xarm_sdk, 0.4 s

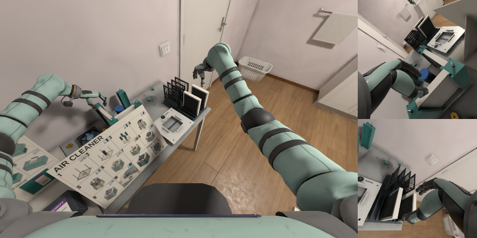R 647 -105 303, 0 -1 -100, 92 40 0, 64, tips 13 1 104, 18 77 106, 4 78 105. L 539 425 219, -3 -1 -100, -70 71 1, 31, tips 13 -18 105, 18 -61 106, 3 -61 105. Base. Head 0 52. Camera 78 2 707, 61 0 -79, 0 -100 0
right.set_servo_cartesian([646.5, -104.9, 303.3, -179.8, 0.5, 113.5])
right.set_gripper_position(674)
right.move_thumb(12.6, 1.0, 104.4)
right.move_index(17.6, 77.3, 105.7)
right.move_middle(3.5, 77.6, 105.3)
left.set_servo_cartesian([539.4, 425.0, 219.0, 179.2, -1.7, -135.5])
left.set_gripper_position(324)
left.move_thumb(12.9, -17.6, 104.6)
left.move_index(17.7, -60.8, 105.9)
left.move_middle(3.0, -61.0, 105.3)
base.move(0.0, 0.0, 0.0)
head.move(0.0, 51.5)

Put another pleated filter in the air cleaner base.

right.set_servo_cartesian([642.6, -102.9, 305.6, -179.9, 0.6, 113.5])
right.set_gripper_position(676)
right.move_thumb(12.7, 0.6, 104.8)
right.move_index(17.6, 77.5, 105.7)
right.move_middle(3.5, 77.8, 105.5)
left.set_servo_cartesian([536.2, 426.8, 219.9, 179.4, -1.6, -135.5])
left.set_gripper_position(323)
left.move_thumb(12.9, -17.7, 104.6)
left.move_index(17.8, -60.7, 105.8)
base.move(27.1, -23.1, 0.1)
head.move(-0.1, 51.4)
